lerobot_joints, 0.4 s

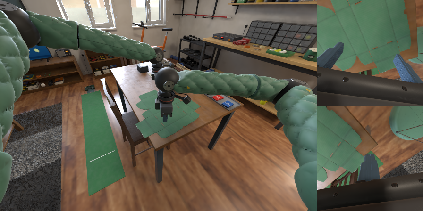R joints 83 36 -81 132 -91 98 6, 526 -34 225, 0 0 -100, -100 0 0, 0. L joints 112 24 -117 97 113 -61 -27, 794 -24 230, 1 -17 -99, -100 0 -1, 110. Torso joints 619. Base. Head 0 40. Camera 149 -3 637, 76 0 -65, 0 -100 0
{"right_j1.pos": 83.3, "right_j2.pos": 35.5, "right_j3.pos": -80.5, "right_j4.pos": 131.9, "right_j5.pos": -90.8, "right_j6.pos": 98.0, "right_j7.pos": 5.7, "right_grip.pos": 0, "left_j1.pos": 112.2, "left_j2.pos": 23.7, "left_j3.pos": -117.3, "left_j4.pos": 96.7, "left_j5.pos": 113.1, "left_j6.pos": -61.5, "left_j7.pos": -26.6, "left_grip.pos": 100, "t1.pos": 619.3, "forward.pos": 0.0, "left.pos": 0.0, "turn_left.pos": 0.0, "pan.pos": -0.1, "tilt.pos": 40.1}

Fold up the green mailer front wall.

{"right_j1.pos": 83.3, "right_j2.pos": 35.5, "right_j3.pos": -80.6, "right_j4.pos": 131.9, "right_j5.pos": -90.8, "right_j6.pos": 98.0, "right_j7.pos": 5.8, "right_grip.pos": 0, "left_j1.pos": 112.2, "left_j2.pos": 23.7, "left_j3.pos": -117.3, "left_j4.pos": 96.7, "left_j5.pos": 113.1, "left_j6.pos": -61.5, "left_j7.pos": -26.6, "left_grip.pos": 100, "t1.pos": 619.3, "forward.pos": 18.0, "left.pos": -94.7, "turn_left.pos": 6.1, "pan.pos": -0.1, "tilt.pos": 40.1}
